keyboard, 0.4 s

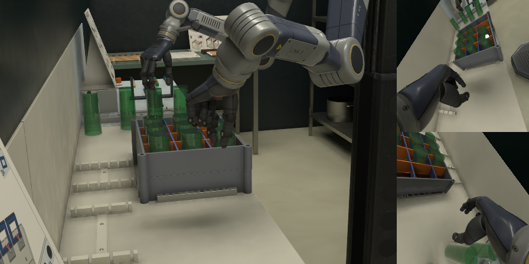R -130 298 1615, 0 100 0, -65 0 -76, 61, tips 15 9 125, 24 85 125, 6 85 125, -10 40 66, -22 39 59. L 28 283 945, 0 100 0, 57 0 -82, 5, tips 15 -32 124, 16 -61 125, 6 -43 74, -10 -40 66, -21 -39 60. Base. Camera 475, -1 27 96, 100 3 0

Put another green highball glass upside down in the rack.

R> a20 f1 w79 L> x1
